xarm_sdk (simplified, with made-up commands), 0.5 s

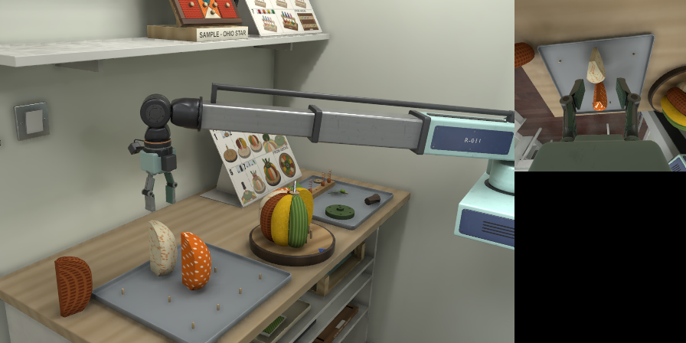R 755 644 194, -1 -1 -100, -6 -100 1, 54. Base. Camera -81 1462 661, 53 -79 -32, -82 -56 2
arm.set_servo_cartesian([754.7, 643.9, 194.0, 179.7, 0.4, -3.3])
arm.set_gripper_position(476)
base.move(0.0, 0.0, 0.0)

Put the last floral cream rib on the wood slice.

arm.set_servo_cartesian([764.1, 657.4, 166.5, 180.1, 0.1, -0.3])
base.move(-0.2, 0.1, 0.0)
